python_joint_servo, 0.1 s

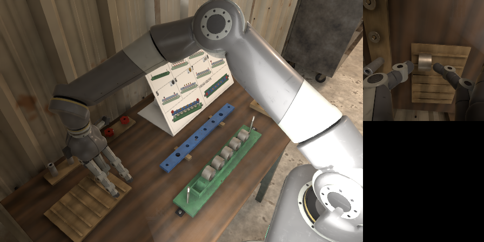R joints 22 61 46 82 -67 68 -156, 694 73 62, 0 0 -100, -99 13 0, 40, tips 0 -33 176, 30 123 159, 0 31 178, -30 125 157. Torso joints 814. Base. Camera 217 410 816, 32 -62 -72, -88 -47 2
arm.servo_j([0.386, 1.059, 0.810, 1.437, -1.167, 1.191, -2.719])
arm.gripper.move(0.040)
arm.move_thumb(0.000, -0.033, 0.176)
arm.move_index(0.030, 0.123, 0.159)
arm.move_middle(0.000, 0.031, 0.178)
arm.move_ring(-0.030, 0.125, 0.157)
torso.move(0.814)
base.move(0.000, 0.000, 0.000)

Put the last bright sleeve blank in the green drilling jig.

arm.servo_j([0.380, 1.080, 0.797, 1.439, -1.173, 1.164, -2.700])
arm.move_index(0.030, 0.125, 0.156)
